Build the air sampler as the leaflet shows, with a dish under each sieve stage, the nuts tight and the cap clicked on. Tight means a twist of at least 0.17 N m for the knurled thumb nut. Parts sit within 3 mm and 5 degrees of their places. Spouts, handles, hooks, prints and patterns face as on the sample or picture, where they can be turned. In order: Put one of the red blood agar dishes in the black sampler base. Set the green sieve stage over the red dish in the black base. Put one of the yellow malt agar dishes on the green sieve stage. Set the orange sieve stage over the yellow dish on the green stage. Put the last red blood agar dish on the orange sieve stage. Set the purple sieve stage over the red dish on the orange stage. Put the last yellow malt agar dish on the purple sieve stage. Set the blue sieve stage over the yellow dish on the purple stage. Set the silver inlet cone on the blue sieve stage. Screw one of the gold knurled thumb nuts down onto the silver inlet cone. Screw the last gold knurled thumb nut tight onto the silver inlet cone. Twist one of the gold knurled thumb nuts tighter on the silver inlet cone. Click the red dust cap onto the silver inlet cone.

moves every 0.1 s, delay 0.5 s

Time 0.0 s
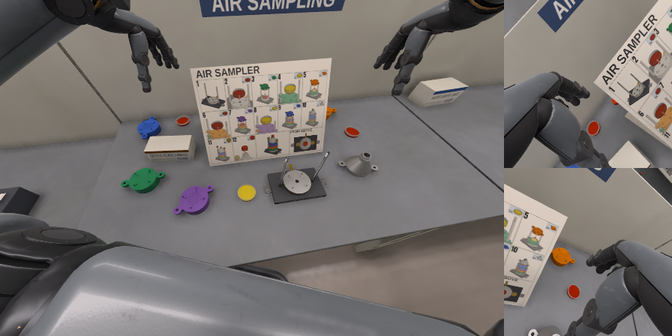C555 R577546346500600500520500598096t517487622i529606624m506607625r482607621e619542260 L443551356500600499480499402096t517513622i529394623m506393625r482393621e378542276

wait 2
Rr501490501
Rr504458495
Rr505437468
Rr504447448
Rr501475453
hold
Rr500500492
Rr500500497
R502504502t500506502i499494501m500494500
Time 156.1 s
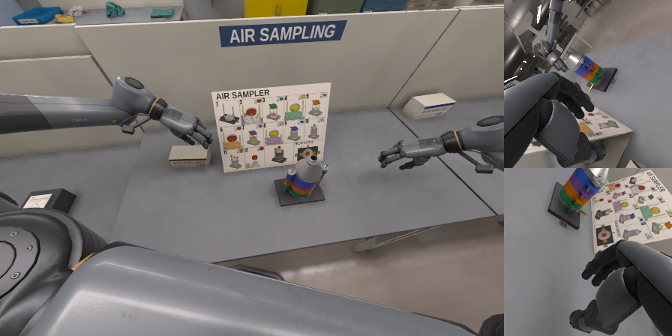C555 R625621338499599515403495526048t517515624i526579625m506580625r487540566e623551250 L454605349528595512408523533046t517485623i526422624m506422624r487460566e384529284

R500498498 B541502533
B531501524
L501498496 B520501515
R501498495
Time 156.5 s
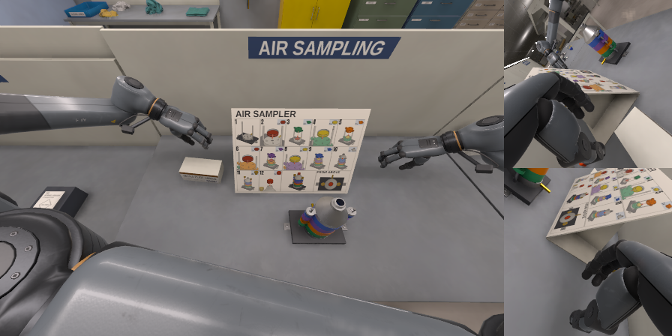C555 R625621338499599515403496526048t517515624i526579625m506580625r487540567e623551249 L453605349528595512408522533046t517485623i526422624m506422624r487460566e383529284

hold
hold
hold
hold
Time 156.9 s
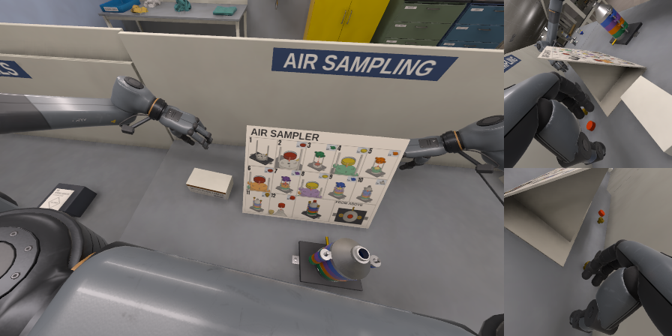C555 R625621337499599514403496526048t517515624i526579625m506580625r487540567e623551248 L454605349528595512408523533046t517485623i526422624m506422624r487460566e384529282

hold
hold
hold
hold
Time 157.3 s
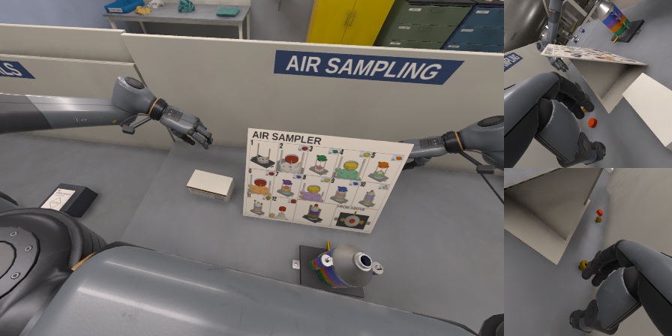C554 R626620337499599515403496526048t517515624i526579625m506580625r487540567e623551250 L454605349528595512408522533046t517485623i526422624m506422624r487460566e384529284

R493501503t500501500i500499500m500498500 L507503501501500499500
R484504508500499499500 L515508505502500497500
R474507514500498498500 L523514508503501496500
R467509517500497498500 L531517510503501495500
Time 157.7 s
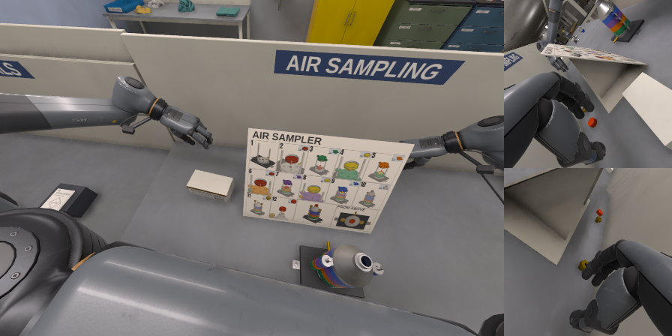C555 R626621337499599514403496526048t517515624i526579625m506580625r487540567e623551249 L454605349528595512408523533046t517485623i526422624m506422624r487460566e384529283

R461510519501497498500 L539520511504501493500
R460511518501497499500 L544522512506500493500
R464510515500498499500 L547522511506500495500
R470509512500499499500 L549520511505500497500
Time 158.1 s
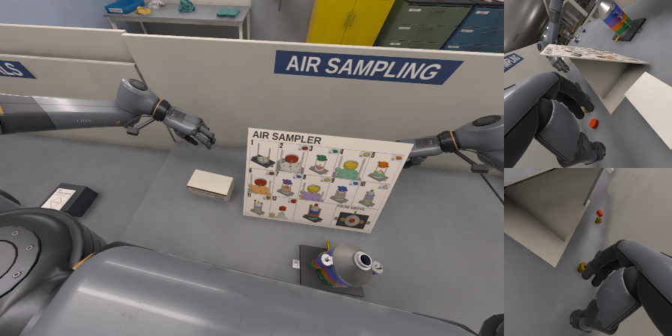C555 R622621339500599515403496525047t517515624i526578625m506578625r487540567e623551250 L457606350530594514409524534046t517485623i526422624m506422624r487460566e385530286

R478507508 L551516509505500501500e524512527
R485506504 L553513507505499506500e530504528
R492503501 L555510506505499510500
L556509504504499511500
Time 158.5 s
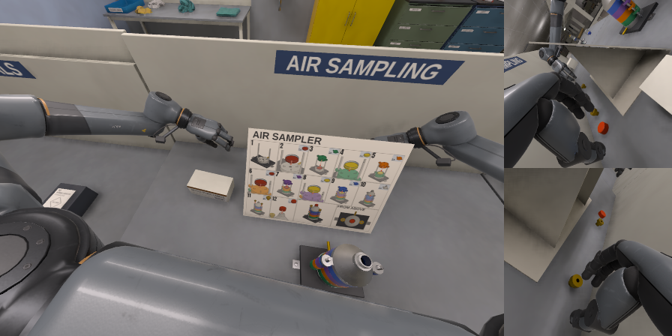C555 R607626346502599515402499521046t517515624i526578625m506578625r487540567e621554255 L474615354538590518412530537046t517485623i526422624m506422624r487460566e390536296

L553508504503499511500
L548508503503499511500
L540506503503500509500
L532505502502500507500
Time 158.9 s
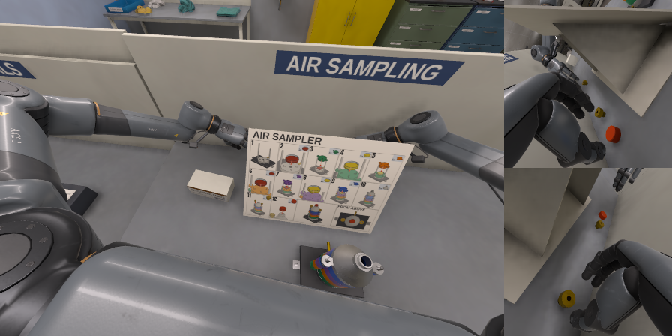C555 R596629350503599515402500520046t517515624i526578625m506578625r487540567e619555259 L496623358537590524411526538046t517485623i526422624m506422624r487460566e401542308

L523506501502499505500
L515505500
L507503500
L502501499500500500500
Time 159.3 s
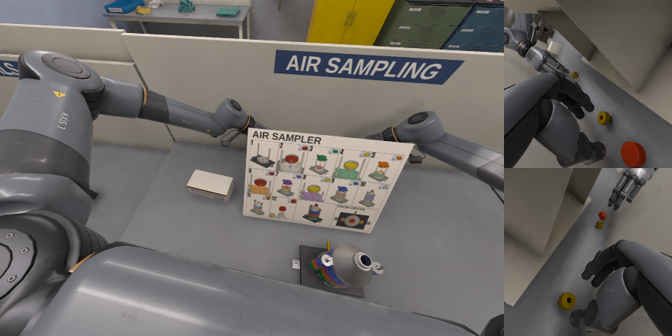C555 R595629350503599515402500520046t517515624i526578625m506578625r487540567e619555259 L518627360521593529408509538046t517485623i526422624m506422624r487460566e422538320

hold
hold
R500506500 L499506500
R500514500 L500514499
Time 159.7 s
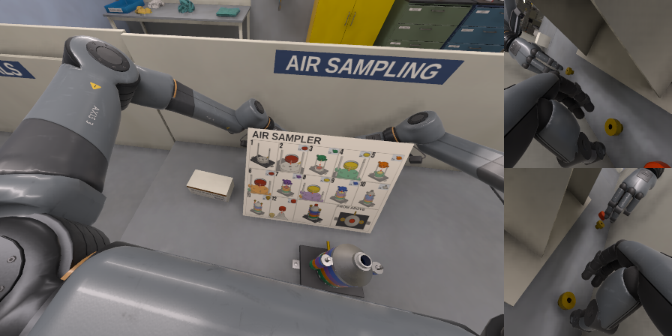C555 R595629350503599515402500520046t517515624i526578625m506578625r487540567e619555259 L528630361514594532407501538046t517485623i526422624m506422624r487460566e435536323

R500520500 L500520499
R499521500500499500500 L500522499
R500518500 L500520499
R500514500 L500514500
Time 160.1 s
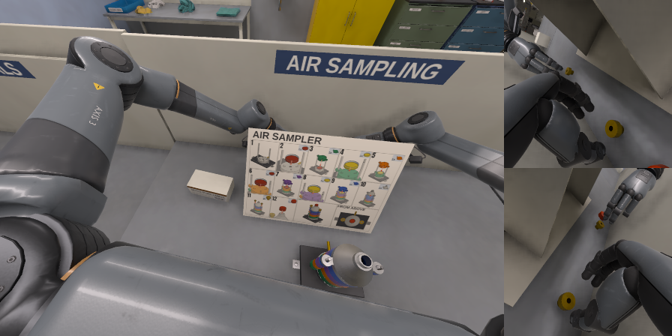C555 R596629350503599515402500520046t517515624i526578625m506578625r487540567e619555259 L529630361514594532407501538046t517485623i526422624m506422624r487460566e436536323

R500507500 L500507500
hold
hold
hold
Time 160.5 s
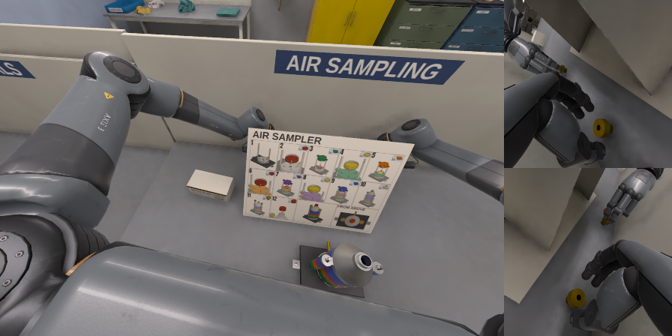C555 R596637350503599515402500519046t517515624i526578625m506578625r487540567e618559261 L529638360514594532407501538046t517485623i526422624m506422624r487460566e436542324

Rt500505500i500495500m500494500 Lt500494500i500504500m500505500
hold
Ri499494500m500494500 Li500504500m500505500
Rt500504500i499494500m500494500 Lt500496500i500504500m500505500
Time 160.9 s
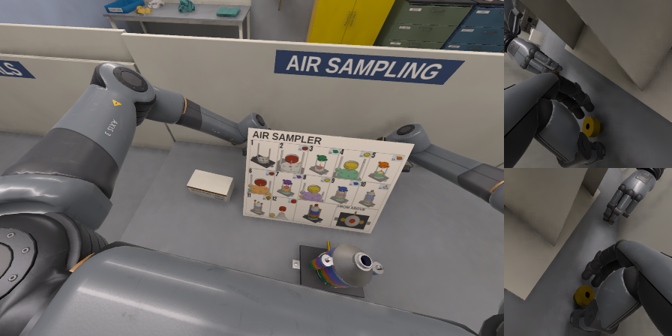C555 R595641350502599515402500519046t517515624i526578625m506578625r487540567e617562262 L529642361514594532408501538046t517485623i526422624m506422624r487460566e437545324

Rt500504500i499494500m500494500 Lt500497500i500504500m500505500
Rt500504500i499494500m500494500 Lt500497500i500504500m500505500
Rt500505500i499494500m500494500 Lt500497500i500504500m500505500
Rt500505500i499494500m500494500 Lt500497500i500504500m500505500
Rt500505500i499494500m500494500 Lt500496500i500504500m500505500
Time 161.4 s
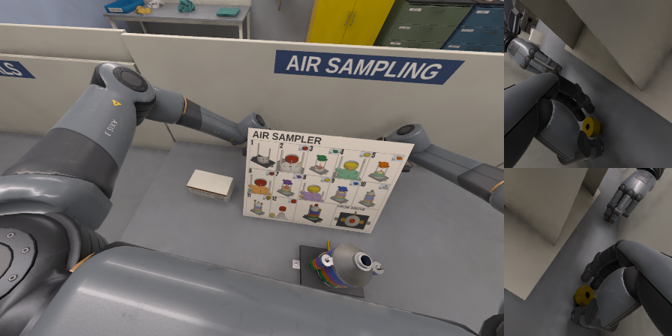C555 R595640350503599515402500519036t517519624i526573625m506572625r487540567e617561262 L529642361514594532408501538037t517480623i526426624m506427624r487460566e437545324

Rt500500499i500498500m500494500 Lt500496500i500504500m500505500
Rt500503499i500497499m500498499 Lt500496500i500504500m500505500
Rt501508498i500496498m500498498r500500499 Lt500501500i500504500m500500499
Rt501512497i500495498m500497497r500500497 Lt500499500i500499500m500501499
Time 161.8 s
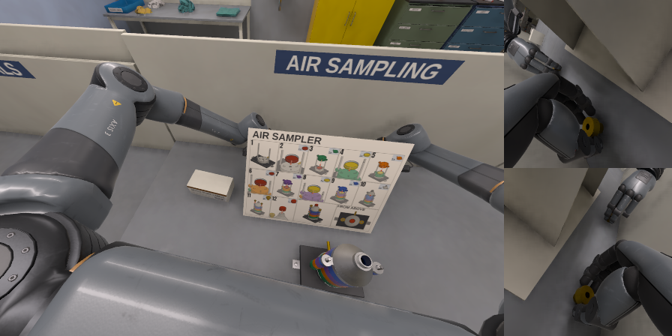C555 R595640350503599515402500519025t517524624i525566625m506565625r487540567e617561262 L529642361514594532408501538028t517476623i526431624m506433624r487460566e437545324

Rt501510498i500496499m500498498 Lt501494499i500501500m500503499r500500499
Rm500497499r500500497 Lt501489498i500502499m500505499r500500497
Ri500495499r500500497
R500495499r500500497 L500496499t501490498i500505499m500506498r500500497
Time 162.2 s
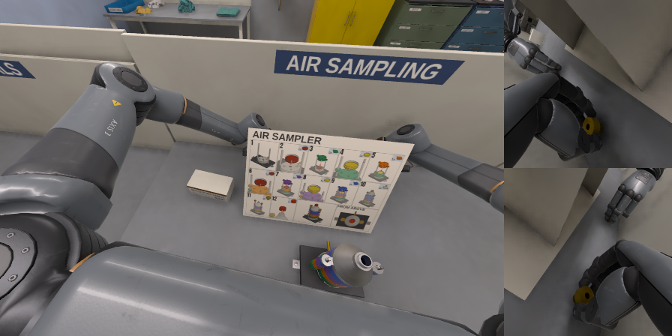C555 R596640350503599515402500519020t517524624i525562625m506560626r487540567e617561262 L529642361514594532408501538021t517473624i525435624m506438625r487460566e437545324

R500487499i500494498r500500497 L499488499r500500497
R501477497500499501500m500496498r500500497 L494477498500499499500
R503467492499497501500 L486469496499498496500r500500497
R510467485498496503500t500510498i499494498r500501498 L472469492498496492500t500490497i500505498r500500497
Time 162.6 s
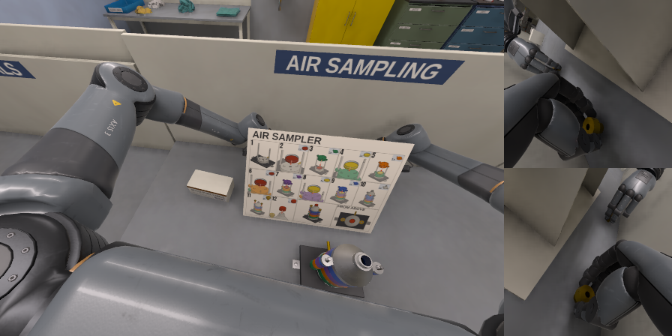C555 R595640350503599515402500519019t517527623i525563625m506561624r487540564e617562262 L529642361514594532408501538020t517473624i525435625m506438625r487460565e437545324

R522475478500496505500t500511497m500496498r500501498 L458473489498493489500
R530485478502497506500t501511498 L450478487497492487500r500499497
R532493484504500505500r500501499 L447481486497491485500
R529498491505503503500 L447483485498491485500
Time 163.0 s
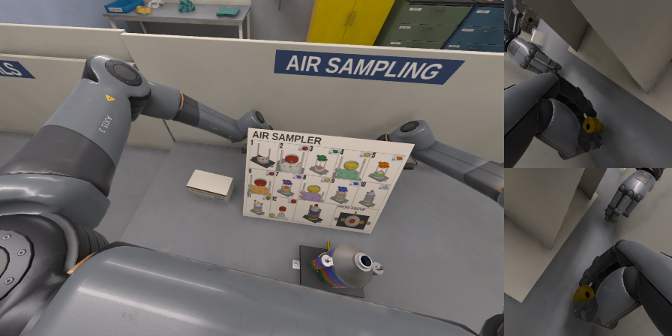C555 R596635350502599515402499519019t517526623i525563625m506561625r487540560e618559260 L528637360514594532407501537019t517472624i525435625m506439625r487460562e435541323

R522500494505503502500 L447484485499491486500r500499499
R513500497503502501500 L448482485499494488500
L448480484498497492500
L451477483498501496500
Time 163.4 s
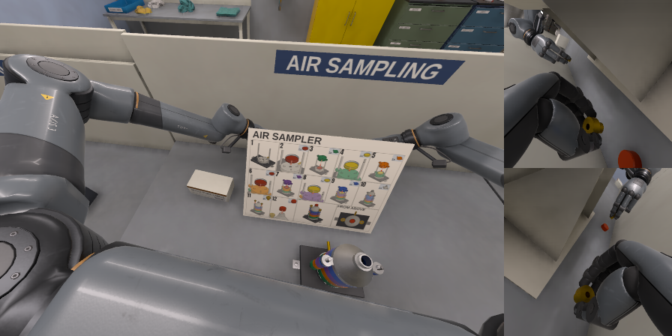C555 R604624342495599515401493513018t516527623i525562625m506560624r487541557e622554253 L513624356525592530406517528019t516472623i525436624m506439625r487459558e411540315

R500500500 L454475482498505500500
L457474481498508503500
L460475482498509504500
L464477484498509505500
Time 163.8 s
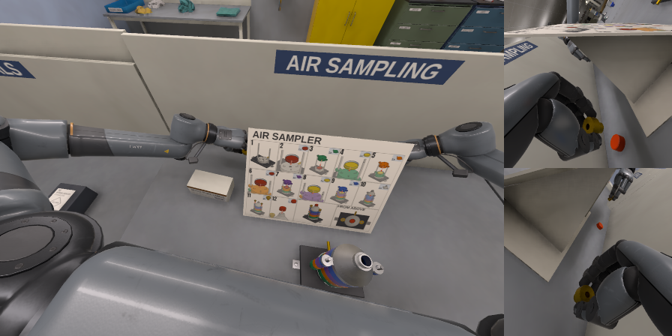C555 R614624339492597522402488516018t517527624i525563625m506560624r487542557e623555248 L490616350540586533408536516019t516472623i525436624m506439625r487458557e386545293

L470481486498508505500
L477486490498506503500
L483490493498504502500
L489494496499503502500
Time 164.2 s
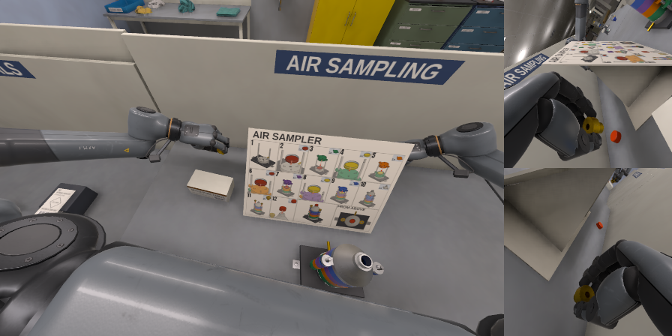C555 R614624339492597522402488516018t517527624i525563625m506560624r487542557e623554248 L470605342542586528410538520019t516472623i525436624m506439625r487458556e379533276

hold
L499499500
hold
hold
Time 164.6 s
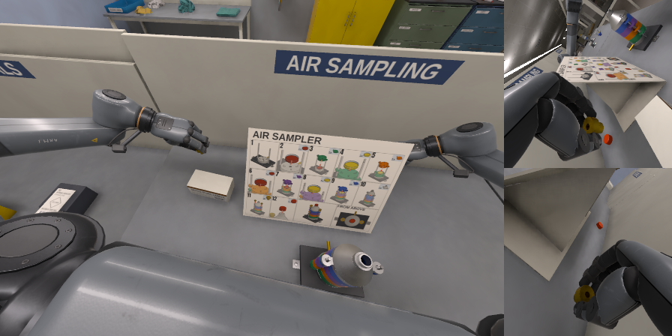C555 R614624339492597522402489516018t517527624i525563625m506560624r487542557e623554248 L457597336540589522410533529019t516472623i525436624m506439625r487458556e378526266

B498500496
B491500486
B481500472
R502498496 L502498497 B471501460
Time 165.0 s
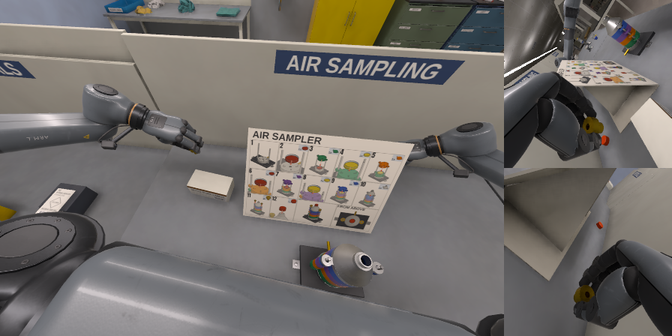C555 R614624339492597522402489516018t517527624i525563625m506560624r487542557e623554248 L454595335539590521411532531019t516472623i525436624m506439625r487458556e378525265

R502497494501501501500 B463501453
Lt502489498m500506498r500499500 B458502445
R498498498501500500500 B454502438
R499499500 L499500500 B452502432
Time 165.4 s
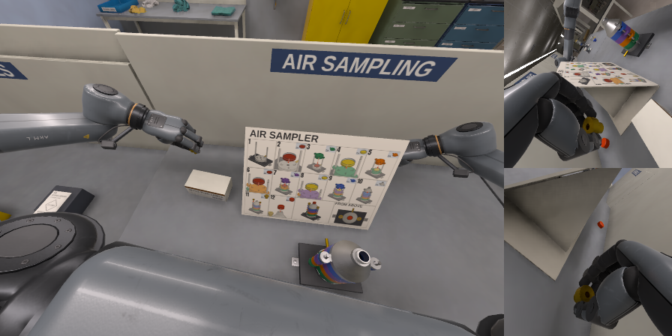C555 R614624339492597521402489516018t517527624i525563625m506560624r487542557e623554250 L454595335539590520411532531019t516472623i525436624m506439625r487458556e378525263

B452502432
R500500499 B454502433
B459502439
B465501449
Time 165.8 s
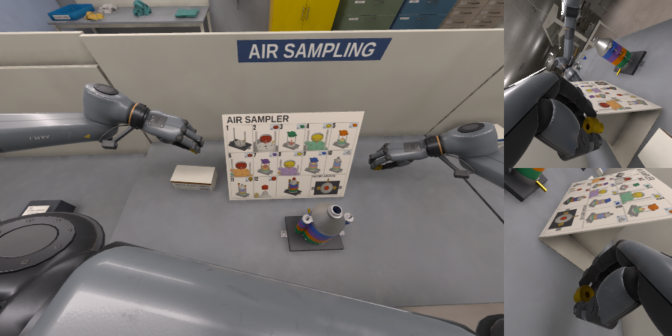C555 R614624339492597522402488517018t517527624i525563625m506560624r487542557e623554254 L454595335539590520410532531019t517472623i525436624m506439625r486457556e377525265

L498501502 B473501462
R497500504 B482500476
Ri499493498m500497499r500501499 B493500489
R498501504 L498501502
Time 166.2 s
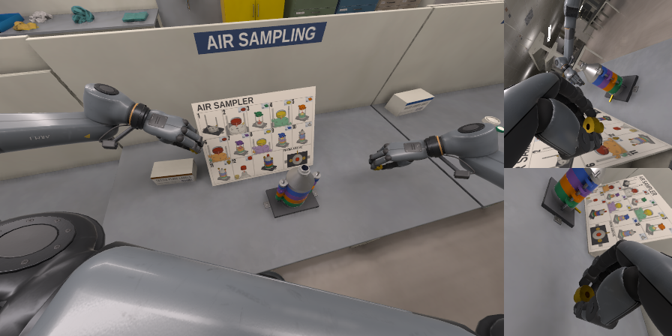C555 R614624339492597523402488517018t517527624i525563625m506560624r487542557e623554253 L454595335539590521410532531018t517472624i525436624m506439625r486457556e377525265

hold
hold
hold
L500499498t500489497i500505499
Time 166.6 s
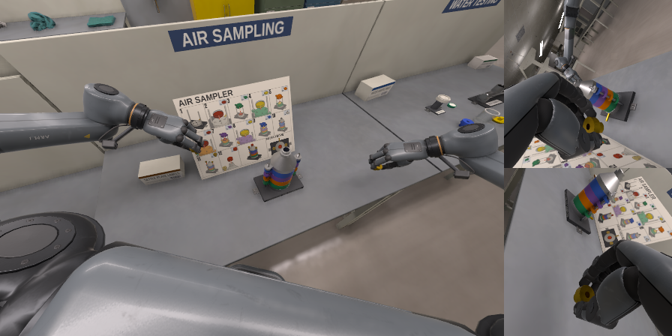C554 R614624339492597523402488517018t517527624i525563625m506560624r487542557e624555249 L454595336539590521410531532018t517472624i525436624m506439625r486457556e378525266

hold
hold
hold
hold
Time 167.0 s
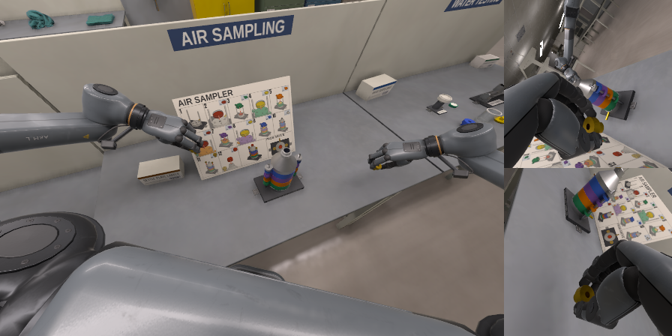C555 R614624339492597522402488517018t517527624i525563625m506561624r486543556e623554247 L454595335539590520411532531018t517472624i525436624m506439625r486457556e378525264

R496499501501502501500
R490498504502505502500
R484498507504507503500
R480499509505509503500
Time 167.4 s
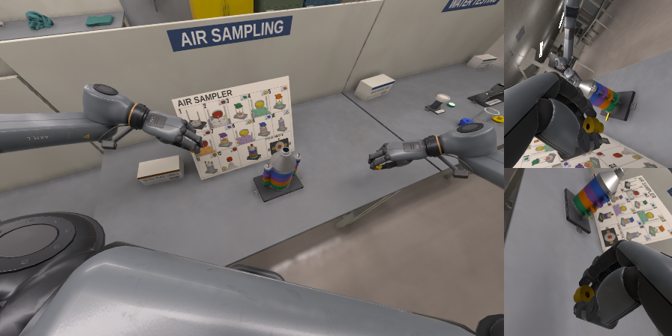C555 R614624339492597523402488517018t517527624i525563625m506561624r486543556e623554248 L454595335539590520411532531018t517472624i525436624m506439625r486457556e378525265

R474498512506512504500
R470498513507514505500
R469498514508515505500
R468498514508516504500
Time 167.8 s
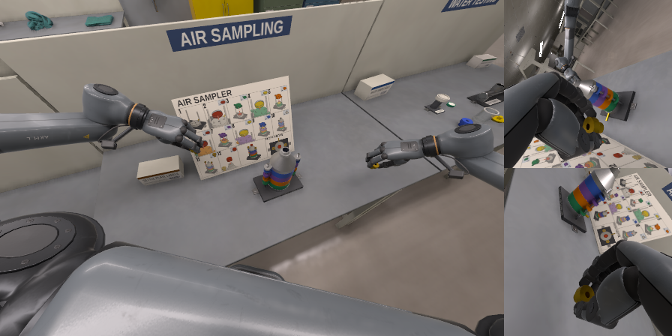C555 R611624341491596525403486521018t517527624i525563625m506561624r486543556e624554247 L454595335539590520411532531018t517472624i525436624m506439625r486457556e378525265

R467498515509516503500
R467497515509515503500
R467498515509515503500
R466497514508516503500
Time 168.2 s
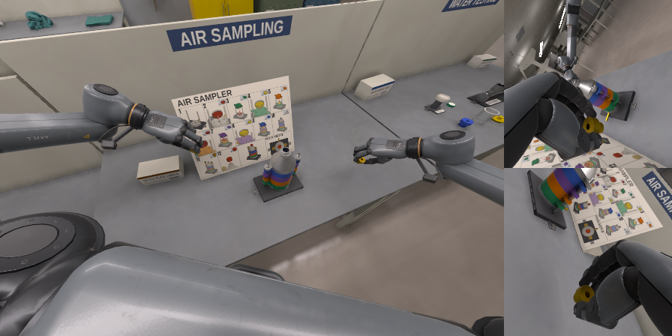C555 R599623347491593535410477537018t517527624i525563625m506561624r486543556e625555242 L454595335539590520411532531018t517472624i525436624m506439625r486457556e378525265

R463493511506517501500
R459486506503516500500
R458477498498514500500e499470521
R461471489492512499500e498460521
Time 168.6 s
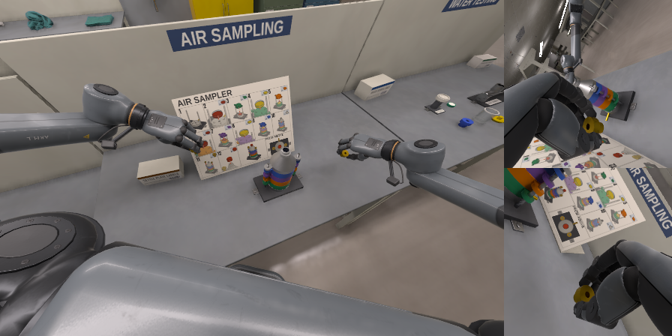C555 R585622354496588548422467554018t517527624i525563625m506561624r486543556e625558239 L454595335539590520411532531018t517472624i525436624m506439625r486457556e378525265

R465470482488510498500e495457520 Le500500500
R467468480486509499500
R467467479484509500500
R466468479484509501500
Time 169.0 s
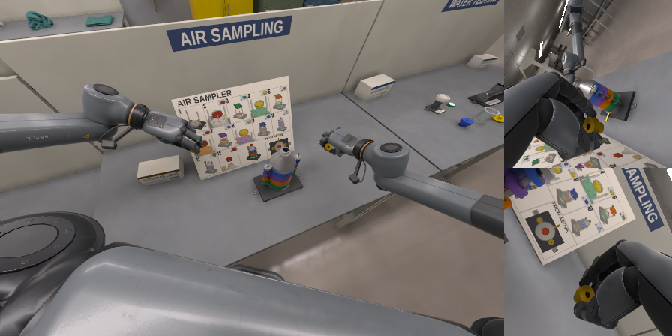C555 R569617358507584553438462568018t517527624i525563625m506561624r486543556e624559243 L454595335539590520410532531018t517472624i525436624m506439625r486457556e378525265

R468471481485508502500
R470475484487508502500
R476486486489507502500
R482496489492506502500
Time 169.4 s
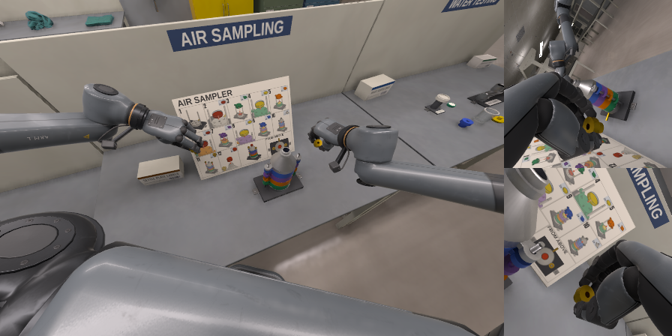C555 R554604350515593535449477583018t517527624i525563625m506561624r486543556e623542251 L454595335539590521411532531018t517472624i525436624m506439625r486457556e378525265

R490505494495503501500
R496510498
R499508499
hold
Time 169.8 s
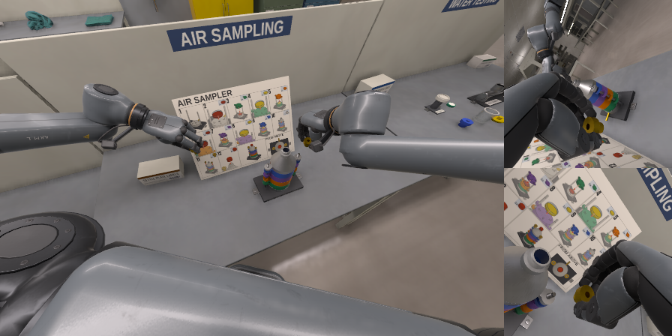C555 R541593341516598513459494591018t517527624i525563625m506561624r486543556e618531260 L454595335539590520411532531018t517472624i525436624m506439625r486457556e379525265

hold
R500500500
R500502500
R500504500500500501500
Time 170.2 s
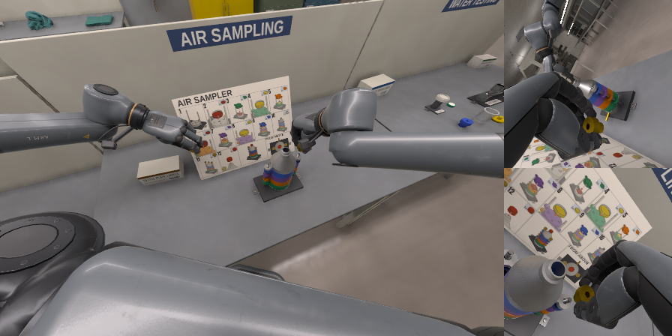C555 R537596338515599506463500593018t517527624i525563625m506561624r486543556e615531264 L454595335539590520411532531018t517472624i525436624m506439625r486457556e378525265

R500506500
R501506500499500501500
R501505500
R500505500t502511497m500497499
R499505500
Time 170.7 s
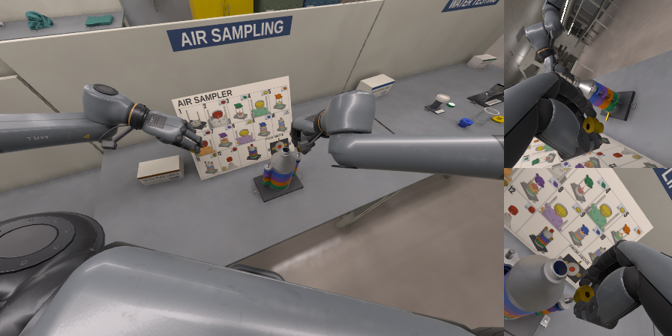C555 R537597338515599506463500593018t517527624i525563625m506561624r486543556e615532264 L454595335539590520411532531018t517472624i525436624m506439625r486457556e378525265

R500505500
R500506500
R500506500
R500505500e498500502
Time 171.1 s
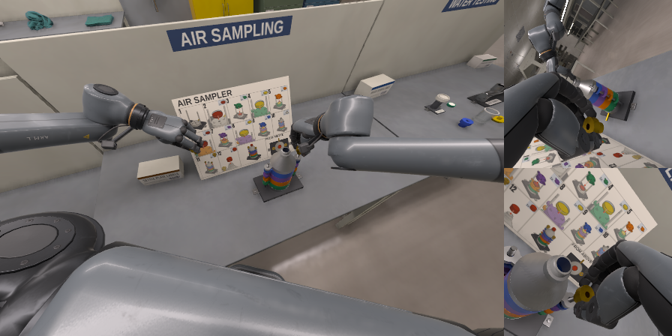C555 R537599338513599505463500593018t517527624i525563625m506561624r486543556e615533264 L454595335539590520411532531018t517472624i525436624m506439625r486457556e378525265

R500505499
R500503500501505500500
R500499500500500500500
hold
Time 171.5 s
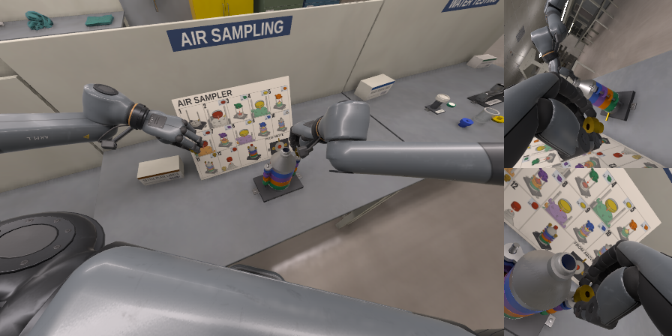C555 R537602338513599505463500593018t517527623i525563625m506561625r486543556e615534265 L454595335539590520411532531018t517472624i525436624m506439625r486457556e378525265

hold
hold
hold
hold
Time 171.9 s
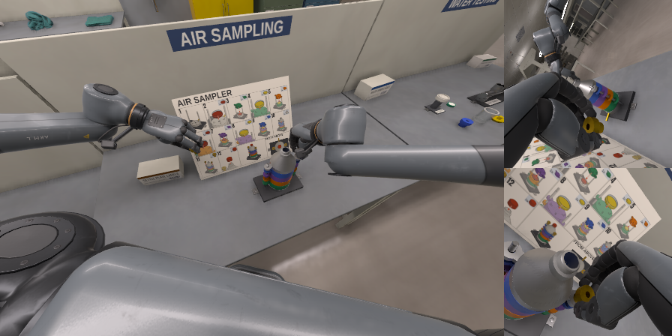C555 R537603339513599506466499594018t517527623i525563625m506561625r486543556e615535266 L454595335539590521411532531018t517472624i525436624m506439625r486457556e378525265

R499500500500507500500
R499500500500513500500
R500500500500510500500
hold
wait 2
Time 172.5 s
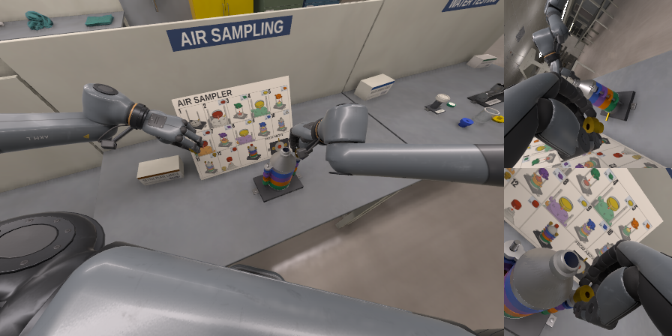C555 R537603339513599505463500593018t517527623i525563625m506561625r486543556e615535265 L454595335539590520411532531018t517472624i525436624m506439625r486457556e378525265

R499500501500499501500t501508499i500495499m500498500
R499499502499498503500t500503500i500498500m500499500
R499499503499497504500t500500499i500501500m500501500
R499500504499497504500t500500499i500502500m500502500
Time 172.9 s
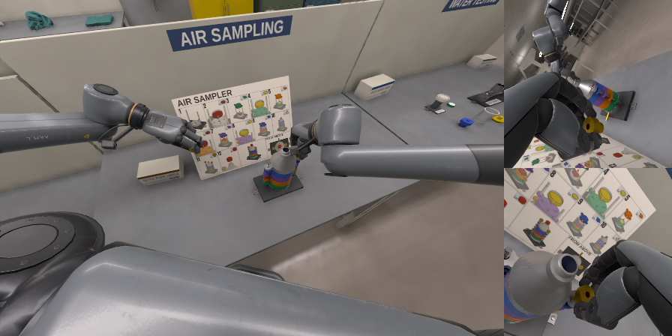C555 R537603338514599504475500597018t517527623i525563625m506561625r486543556e614536267 L454595335539590520411532531018t517472624i525436624m506439625r486457556e378525265

R499500504499497504500t501500500i500503500m500503500
R499499504499497504500t501500500i500504500m500503500
R499499504499497504500t501498500i501507500m500507500r500499502
R500500504499497503500t501493500i501512500m500514500r500499505
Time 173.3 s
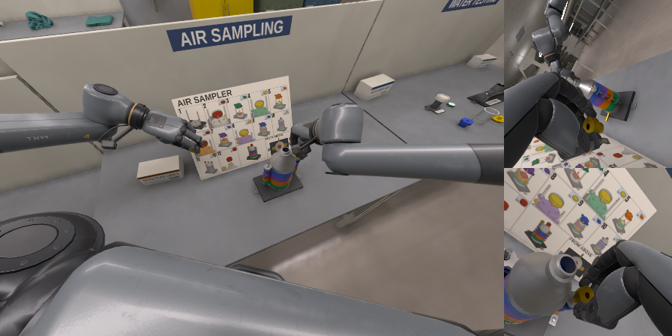C555 R537603339511599503473500596020t517525624i525562625m506560625r486543556e614536267 L454595335539590521410532531018t517472624i525436624m506439625r486457556e378525265

R500500504498497503500t501487499i501516500m500518500r500499505
R497498505498497503500t501481499i502517500m500519500r500499505
R485490511499498502500t500487500r500499505
R475485518500499501500t500497500r500499505e484494523
